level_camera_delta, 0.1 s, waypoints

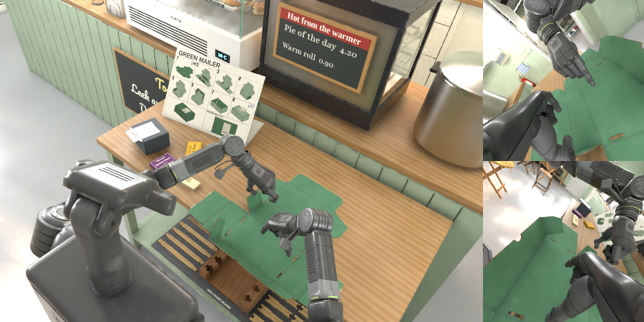R 156 1031 705, 0 100 0, -68 0 73, 67, tips 15 -9 124, 15 102 125, 7 44 75, -10 40 66, -22 39 60. L 119 1006 861, 18 98 5, -82 13 55, 31, tips 16 -15 108, 16 -79 109, 7 -44 75, -10 -40 66, -21 -39 59. Base. Camera 1896, 3 70 72, 100 -5 0

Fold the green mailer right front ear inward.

R507474485499501500481t500513498i500487499m500500500r500500500l500500500 L494492471501499499517t499513515i499487516m500500500r500500500l501500500 B501500500
